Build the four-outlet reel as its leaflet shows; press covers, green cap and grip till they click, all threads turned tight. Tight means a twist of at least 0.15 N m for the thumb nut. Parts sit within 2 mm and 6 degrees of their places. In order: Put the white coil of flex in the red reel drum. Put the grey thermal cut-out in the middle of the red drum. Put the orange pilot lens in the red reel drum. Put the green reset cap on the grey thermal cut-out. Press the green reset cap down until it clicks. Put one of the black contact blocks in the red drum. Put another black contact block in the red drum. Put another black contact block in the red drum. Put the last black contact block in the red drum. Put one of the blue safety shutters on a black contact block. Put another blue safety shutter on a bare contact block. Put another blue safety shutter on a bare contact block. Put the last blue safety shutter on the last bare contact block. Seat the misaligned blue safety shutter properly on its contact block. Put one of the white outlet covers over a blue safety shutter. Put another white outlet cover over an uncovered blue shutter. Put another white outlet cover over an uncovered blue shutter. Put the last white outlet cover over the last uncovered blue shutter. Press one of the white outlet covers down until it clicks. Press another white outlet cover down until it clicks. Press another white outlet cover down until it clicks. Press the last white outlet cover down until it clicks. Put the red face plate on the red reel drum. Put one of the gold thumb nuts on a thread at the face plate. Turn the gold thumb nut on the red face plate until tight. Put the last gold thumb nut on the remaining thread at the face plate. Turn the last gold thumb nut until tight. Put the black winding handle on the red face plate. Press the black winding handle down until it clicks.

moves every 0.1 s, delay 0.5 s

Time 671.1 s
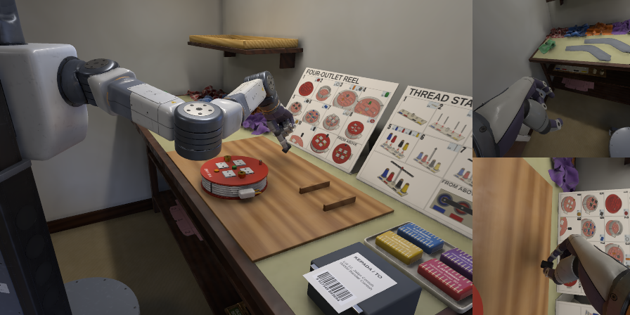C523 R541589484547585474527514595004t515533624i516560625m506545563r490543556l478542550e481550398 L289550565534593484461498408027t515486624i521423625m506466576r491468567l480466561e223531483

R494513497501500487500e488514494
R496518499e493512499
R499517499e496509500
R500511500
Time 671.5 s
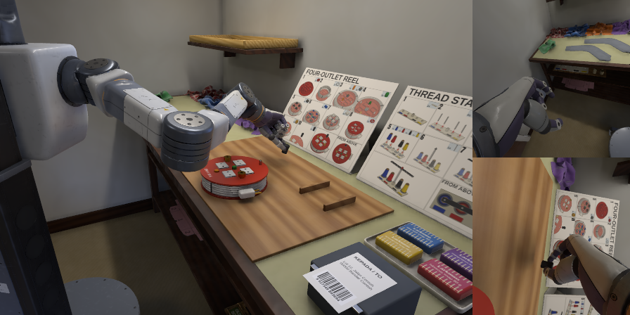C523 R539590484567570475531504595004t515533624i516560625m506545563r490543556l478542550e476555394 L289550565534593484461498408027t515486624i521423625m506466576r491468567l480466561e223531483

hold
hold
hold
hold
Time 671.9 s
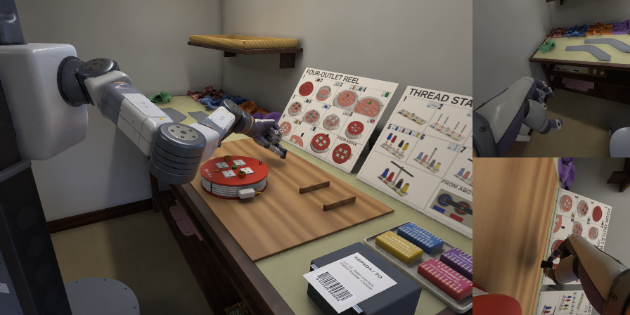C523 R538596483575562476531500595004t515533624i516560625m506545563r490543556l478542550e473560392 L289550565534593484461498408027t515486624i521423625m506466576r491468567l480466561e222531483

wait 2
R500504501499500500500
R500507501498500500500
R500508501498500500500
R500506501
hold
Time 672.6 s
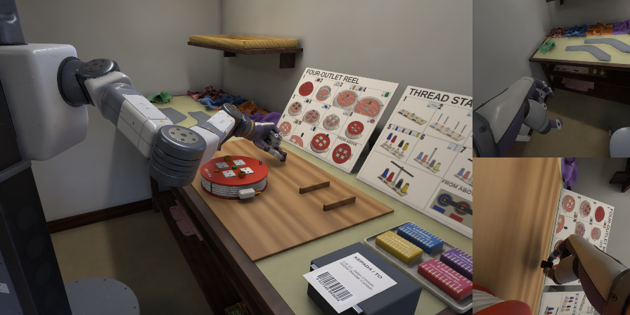C523 R538597483575562476531500595004t515533624i516560625m506545563r490543556l478542550e473560392 L289550565534593484461498408027t515486624i521423625m506466576r491468567l480466561e223531483

R500502500
R500501500
hold
hold
